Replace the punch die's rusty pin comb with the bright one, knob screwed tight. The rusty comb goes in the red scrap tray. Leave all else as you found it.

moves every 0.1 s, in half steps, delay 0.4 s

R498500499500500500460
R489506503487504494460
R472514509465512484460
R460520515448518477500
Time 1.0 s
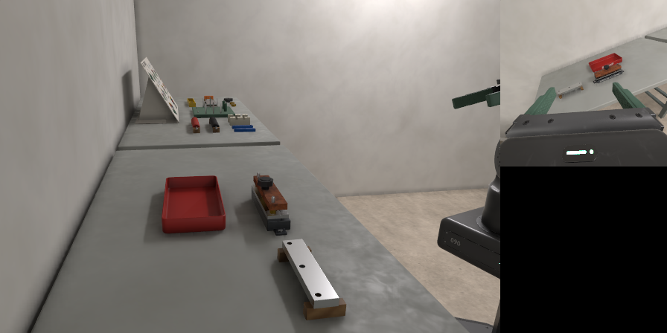C519 R600533429404529498504520598110e670469506

R456524516441522474461
R453526518439528474500
R451526517439530472500
R451526517441532473500
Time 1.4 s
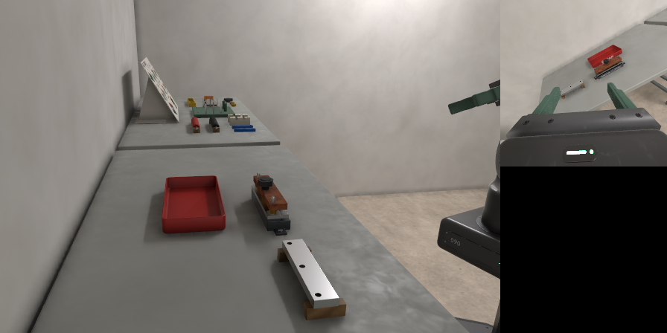C519 R595536431408539497514540590070e677470506

R454524516447534474500
R470516510463524483500
R488506505485510494500
hold
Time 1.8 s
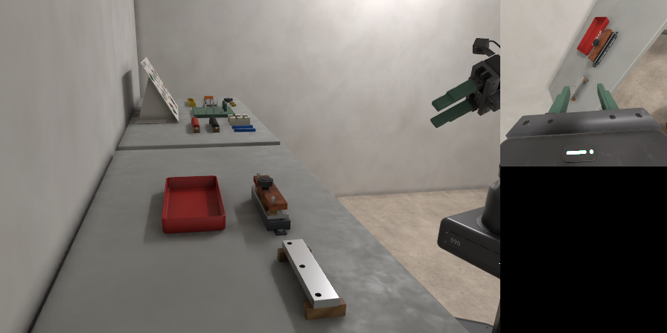C519 R585542435417555495543569559052e686469499

hold
hold
hold
hold
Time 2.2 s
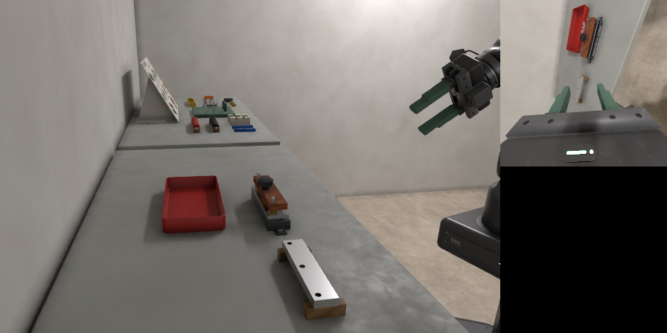C519 R581543436421561495554573542052e687468494

hold
R479510506484514489500
R458522515466528480500
R444528519457536475500
R439528522456542473500
R437528523456546473500
R437530523457550475500
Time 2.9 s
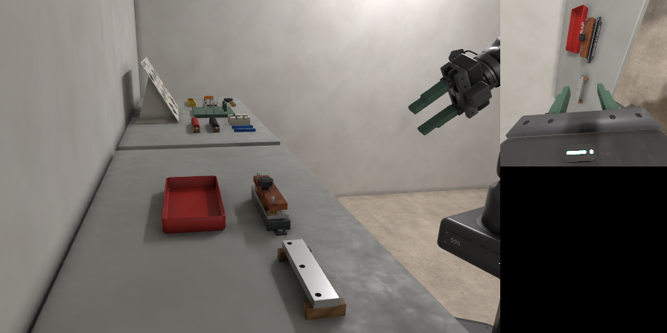C519 R578545437424565495560573532052e685467489

R436530525461552476500
R436528525462554479500
R434528525462556481500
R434528527464556481500
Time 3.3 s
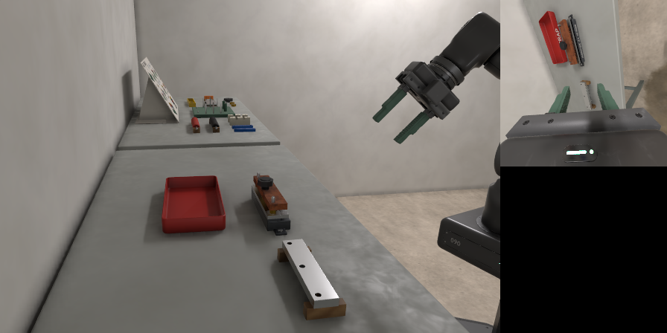C519 R565551442437577494577562486052e674463476

R434528527468558482500
R432528526469560485500
R432528526470560489500
R431526528469562491500
